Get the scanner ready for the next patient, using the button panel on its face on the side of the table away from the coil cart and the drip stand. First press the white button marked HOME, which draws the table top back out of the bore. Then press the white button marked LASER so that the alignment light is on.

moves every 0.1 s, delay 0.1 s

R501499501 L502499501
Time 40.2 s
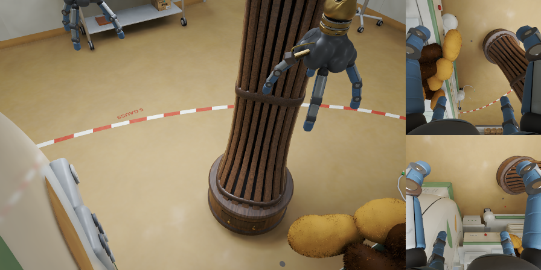C547 R397629501500600500596500473195t500390679i609500679m500609679r391500679e478558436 L566619395500600500404500527195t500610679i610500679m500390679r390500679e670542406

Rt500509504i495500502m500495502r505500502
Rt500544512i477502509m500477509r523501509
Rt500583508i450504512m499450512r550502512 L501500502
Rt500607487i440505509m499440509r560503509
R502499502t500590472i445503502m499445502r555503502
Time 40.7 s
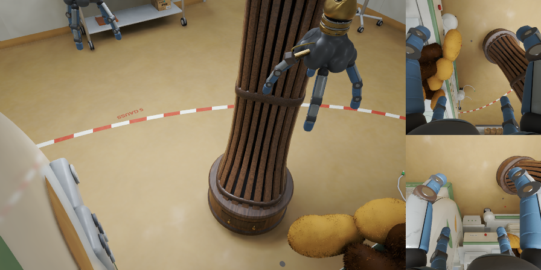C547 R397629500500600500596500473133t500435691i588502687m500588687r412501687e478558436 L566619395500600500404500527195t500610679i610500679m500390679r390500679e670542406

Rt500551475i468502499m500468499r532502499
Ri491501500m500492500r508501500
R501499501t500506495i499500499m500499499r501500499
Rt500495503i494498490m500494490r506498490
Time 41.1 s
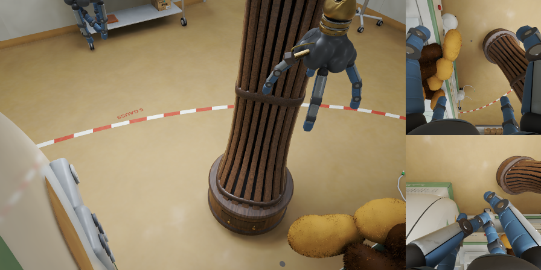C547 R397629501500600500596500473000t500523664i538505691m499538691r462504691e478557436 L566619395500600500404500527195t500610679i610500679m500390679r390500679e670542406

Rt500488508i490496469m501490469r510497469
Rt500483512i498495449m501498449r502497449
Rt500488508i506497455m501504454r494498455
Rm500499471r495499475
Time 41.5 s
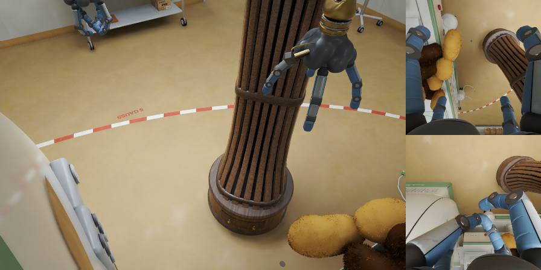C547 R397629501500600500596500473000t500517668i525502659m500533665r475501659e478557436 L566619395500600500404500527195t500610679i610500679m500390679r390500679e670542406

Rt500492504i505500495m500505494r495500495
Rt500492504i503500497m500503496r497500497
hold
R506501494499499502500
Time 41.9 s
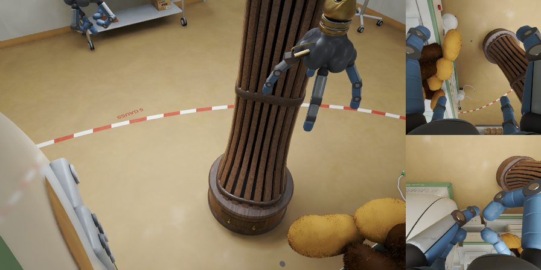C547 R397629501500600500596500473013t500502678i534500634m500534634r467500634e478557436 L566619395500600500404500527195t500610679i610500679m500390679r390500679e670542406

R513505483498498505500t500499501
R522508471496497509500
R528510462495495512500
R531511457495495513500
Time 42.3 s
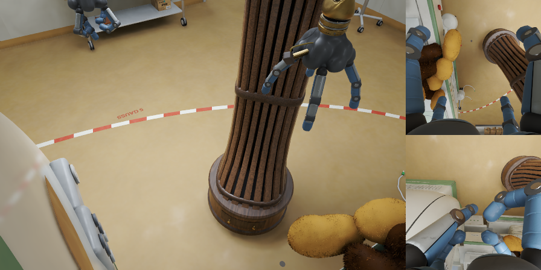C547 R401631493493600497597506475015t500500679i534500632m500534632r466500632e489558432 L565619395500600500404500527195t500610679i610500679m500390679r390500679e670542406

R530511456495495512500
R528512457495495512500
R526513458494495513500
R525513458494494513500
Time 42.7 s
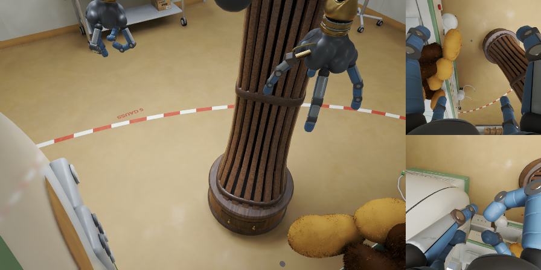C547 R414636472474596488596524482015t500500679i534500632m500534632r466500632e519563427 L566619394500600500404500527195t500610679i610500679m500390679r390500679e670542406

R524513457495494512500
R524514456495495512500
R524514455494495513500 L500499501
R523513455494494513500
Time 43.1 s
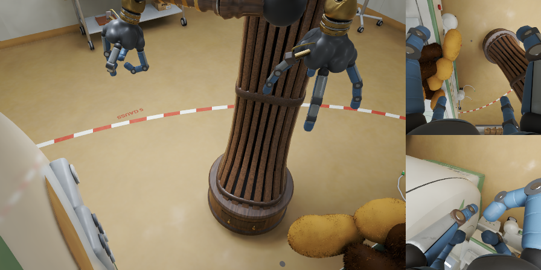C547 R424642452458588478591541487015t500500679i535500632m500534632r466500632e550575430 L566619395500600500404500527195t500610679i610500679m500390679r390500679e670542406

R522513455494494512500
R521514455494495512500
R520514455494495513500
R519514455494494513500
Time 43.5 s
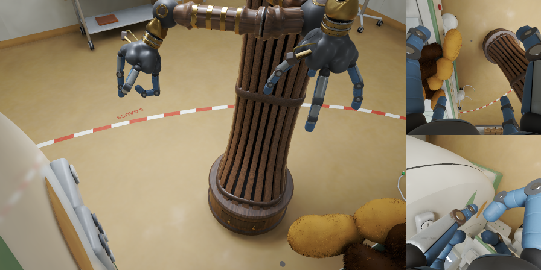C547 R434648431444576467582556490015t500500679i535500632m500534632r466500632e576590442 L567619394500600500404500527195t500610679i610500679m500390679r390500679e670542406

R519515454494494513500
R518515453494495513500e526537532
R518514453494495513500
R517514453495494513500
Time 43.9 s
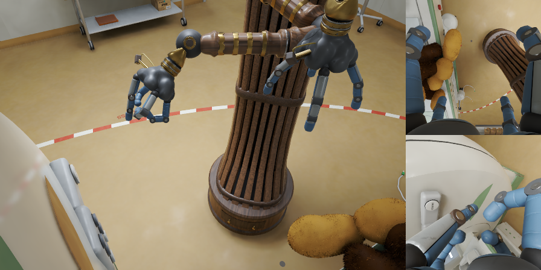C547 R442654409433560456570571491015t500500679i535500632m500534632r466500632e592608457 L566619395500600500404500527195t500610679i610500679m500390679r390500679e669542406

R516515453495494513500
R516515453494494512500
R515515453494494512500e492549524
R514515452494494513500e484553523
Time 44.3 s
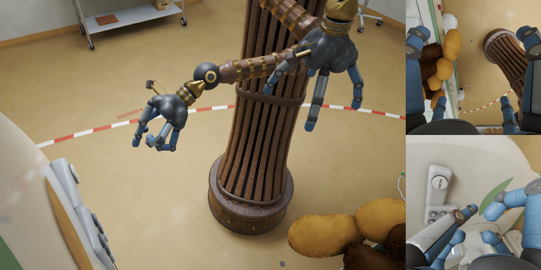C547 R450659387427543446556582490015t500500679i535500632m500534632r466500632e596625469 L567619395500600500404500527195t500610679i610500679m500390679r390500679e669542406

R514515451494494513500e480544515
R513514452495494513500e478535507
R512514451495494513500e476526499
R512515451494494513500
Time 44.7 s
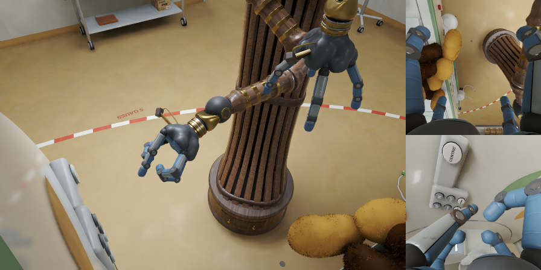C547 R458666362426522437538591487015t500500679i535500632m500534632r466500632e587644476 L566619395500600500404500527195t500610679i610500679m500390679r390500679e669542406

R512514451494494513500
R509513457495495512500
R506509466496495509500
R503505480498496506500
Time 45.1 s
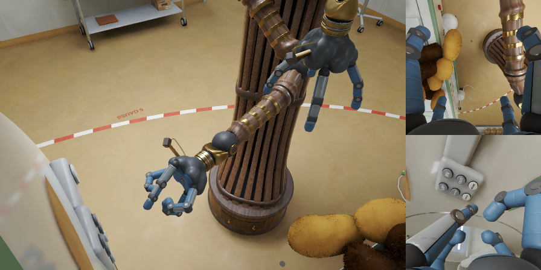C547 R463671343427505431524595482015t500500679i535500632m500534632r466500632e580646470 L566619394500600500404500527195t500610679i610500679m500390679r390500679e669542406

R499501494
hold
hold
R499499501
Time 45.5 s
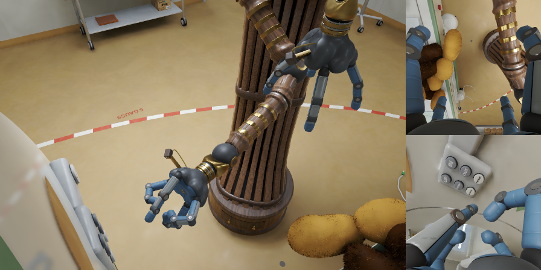C547 R464672338429500429519596481015t500500679i535500632m500534632r466500632e576648469 L566619395500600500404500527195t500610679i610500679m500390679r390500679e670542406

hold
hold
R497499501
hold
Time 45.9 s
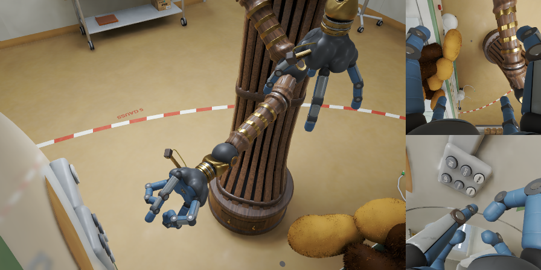C547 R464672337430500429519596481015t500500679i535500632m500534632r466500632e576648469 L566619394500600500404500527195t500610679i610500679m500390679r390500679e669542406

hold
hold
hold
R485498497
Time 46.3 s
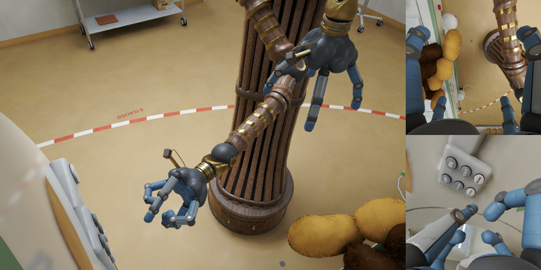C547 R463672337430500429519596481015t500500679i535500632m500534632r466500632e575648469 L566619395500600500404500527195t500610679i610500679m500390679r390500679e669542406

R470497492
R463498489499500499500
R463499487
R468499488
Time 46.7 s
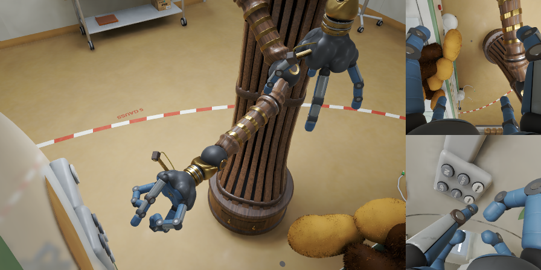C547 R454671333429500429519596480015t500500679i535500632m500534632r466500632e567650464 L567619395500600500404500527195t500610679i610500679m500390679r390500679e669542406

R476498490
R482498492
R484498494e479499489
R490498497e485500493
